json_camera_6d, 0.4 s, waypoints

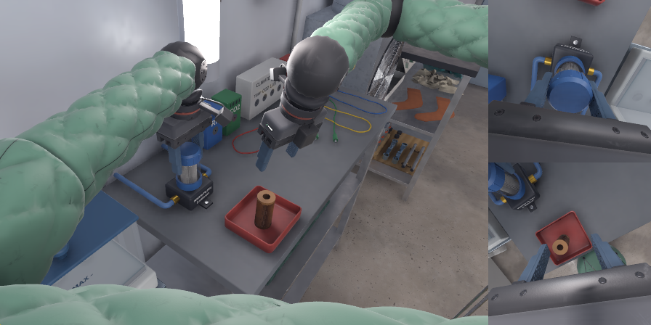R 64 -11 649, -20 61 76, 80 -35 49, 68. L -120 -4 717, -5 77 64, -57 50 -65, 55. Base. Camera 562, 6 -77 -64
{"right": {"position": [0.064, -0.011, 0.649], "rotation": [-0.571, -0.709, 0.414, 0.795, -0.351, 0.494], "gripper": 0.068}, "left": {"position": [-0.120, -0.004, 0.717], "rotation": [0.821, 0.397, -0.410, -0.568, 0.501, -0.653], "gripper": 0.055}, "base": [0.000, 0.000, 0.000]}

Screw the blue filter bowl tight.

{"right": {"position": [0.064, -0.011, 0.649], "rotation": [-0.573, -0.707, 0.415, 0.795, -0.355, 0.492], "gripper": 0.068}, "left": {"position": [-0.120, -0.004, 0.716], "rotation": [0.347, 0.609, -0.713, -0.936, 0.182, -0.300], "gripper": 0.045}, "base": [0.000, 0.000, 0.000]}
